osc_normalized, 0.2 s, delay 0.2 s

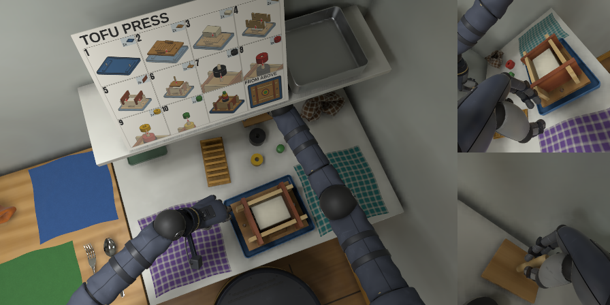R 792 -188 65, 0 0 -100, 100 0 0, 6, tips 15 37 125, 24 57 125, 6 58 126, -10 40 61, -20 39 55. L 457 75 162, 0 0 -100, -12 99 0, 26, tips 15 -27 124, 24 -67 126, 7 -67 125, -10 -40 66, -22 -39 59. Base. Camera 341 84 1180, 28 -11 -96, -33 -94 1

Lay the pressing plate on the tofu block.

[-0.005, -0.018, 0.036, -0.005, -0.012, 0.000, 1.00, 0.000, 0.000, 0.000, 0.000, 0.000, 0.000, 0.000, 0.000, 0.000, 0.001, 0.005, -0.008, -0.006, 0.008, -0.015, 0.000, 0.000, 0.000, 0.000, 0.000, 0.000, 0.47, 0.000, 0.000, 0.000, 0.000, 0.000, 0.000, 0.000, 0.000, 0.000, 0.000, 0.000, 0.000, 0.000, 0.000, 0.000, 0.000, 0.000, 0.000]
